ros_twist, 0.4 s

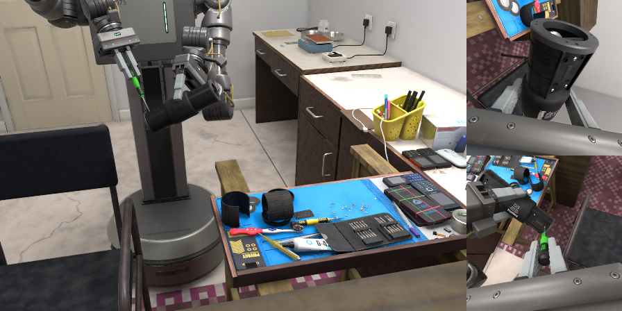R 496 -34 305, 48 34 -81, 57 -82 -1, 16. L 570 98 235, 72 -25 -65, 50 -46 74, 69. Camera 1620 47 611, -88 15 -46, 18 98 -3

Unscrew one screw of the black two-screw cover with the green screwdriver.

right_twist: {linear: {x: 0.004, y: 0.002, z: -0.006}, angular: {x: 0.00, y: 0.00, z: 0.00}}
right_gripper: {position: 0.000}
left_twist: {linear: {x: 0.000, y: 0.000, z: 0.000}, angular: {x: 0.00, y: 0.00, z: 0.00}}
left_gripper: {position: 0.050}
